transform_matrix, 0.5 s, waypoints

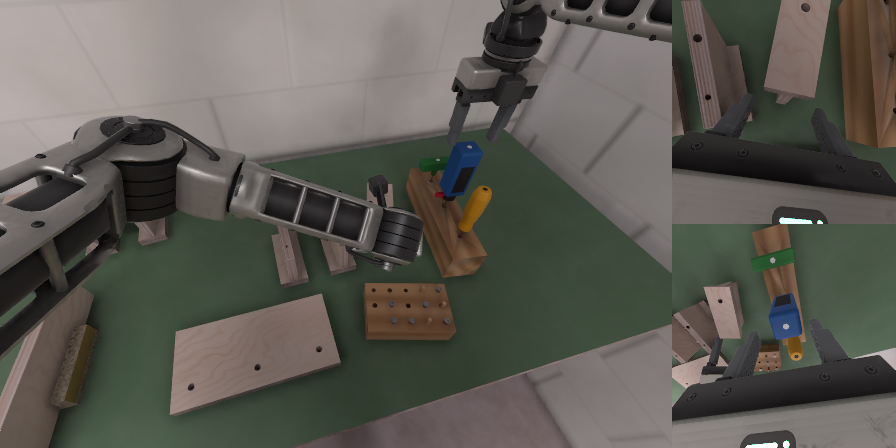R 562 -237 251, 0 0 -100, 15 -99 0, 64. L 455 -82 82, 57 -5 -82, -8 -100 1, 76. Base. Head 0 50. Camera 117 1 536, 64 0 -77, 1 -100 0
right matrix: 0.989 0.145 0.003 0.562 0.145 -0.989 0.003 -0.237 0.004 -0.003 -1.000 0.251; gripper: 0.064
left matrix: 0.816 -0.085 0.572 0.455 -0.066 -0.996 -0.053 -0.082 0.574 0.006 -0.819 0.082; gripper: 0.076
base: 0.000 0.000 0.000
head: 0.008 0.872

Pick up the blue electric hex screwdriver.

right matrix: 0.989 0.145 0.004 0.563 0.145 -0.989 0.003 -0.238 0.004 -0.003 -1.000 0.230
left matrix: 0.816 -0.085 0.572 0.462 -0.068 -0.996 -0.051 -0.082 0.574 0.002 -0.819 0.072; gripper: 0.042
head: 0.010 0.872
